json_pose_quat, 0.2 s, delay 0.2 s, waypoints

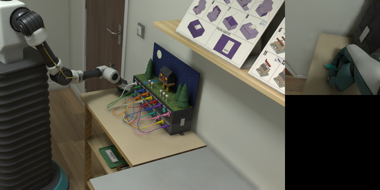R 593 -272 -4, 25 36 -90, 83 -55 0, 0, tips 18 35 106, 19 56 107, 7 44 67, -10 40 60, -21 39 54. Base. Camera -862 -1685 1067, 67 58 -47, 68 -73 8
{"arm": {"position": [0.593, -0.272, -0.004], "rotation": [0.105, -0.858, -0.462, -0.199], "gripper": 0.000, "thumb": [0.018, 0.035, 0.106], "index": [0.019, 0.056, 0.107], "middle": [0.007, 0.044, 0.067], "ring": [-0.010, 0.040, 0.060], "little": [-0.021, 0.039, 0.054]}, "base": [0.000, 0.000, 0.000]}

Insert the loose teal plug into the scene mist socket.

{"arm": {"position": [0.590, -0.271, 0.000], "thumb": [0.018, 0.037, 0.104], "index": [0.019, 0.053, 0.106], "middle": [0.007, 0.044, 0.066], "ring": [-0.010, 0.041, 0.057], "little": [-0.021, 0.040, 0.053]}}
